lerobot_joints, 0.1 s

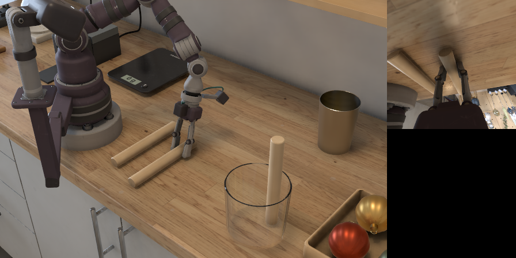R joints -11 60 -41 97 -25 38 -46, 226 -114 20, -22 -22 -95, 71 -71 -1, 23. Camera 236 -1083 738, 2 82 -57, 100 -4 -3
{"j1.pos": -11.2, "j2.pos": 60.0, "j3.pos": -41.3, "j4.pos": 97.2, "j5.pos": -24.7, "j6.pos": 38.2, "j7.pos": -46.4, "grip.pos": 25}

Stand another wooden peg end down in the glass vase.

{"j1.pos": -11.4, "j2.pos": 59.3, "j3.pos": -41.6, "j4.pos": 97.5, "j5.pos": -24.8, "j6.pos": 38.6, "j7.pos": -46.6, "grip.pos": 0}
